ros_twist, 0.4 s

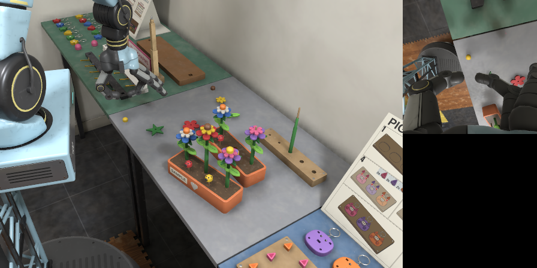R 310 333 104, 0 -1 -100, 100 4 0, 21, tips 0 -24 158, 30 125 157, 0 21 160, -30 125 157. Camera 276 -736 794, 21 75 -63, 97 -25 2

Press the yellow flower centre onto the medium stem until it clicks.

twist: {linear: {x: -0.013, y: 0.013, z: -0.131}, angular: {x: 0.00, y: 0.01, z: 0.01}}
gripper: {position: 0.021}
thumb: {thumb_x: 0.000, thumb_y: 0.000, thumb_z: 0.000}
index: {index_x: 0.000, index_y: 0.000, index_z: 0.000}
middle: {middle_x: 0.000, middle_y: 0.000, middle_z: 0.000}
ring: {ring_x: 0.000, ring_y: 0.000, ring_z: 0.000}
